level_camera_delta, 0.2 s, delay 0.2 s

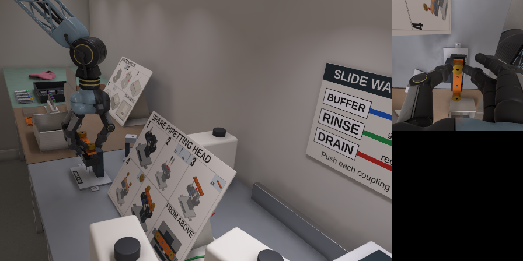R -293 436 933, -1 100 0, -86 -1 -50, 21, tips 0 -23 176, 30 47 178, 0 21 177, -30 47 178. Camera 592, 3 37 93, 100 -8 0

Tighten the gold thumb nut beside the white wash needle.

R501501501499548500485t500511496i500500500m500486495r500501500
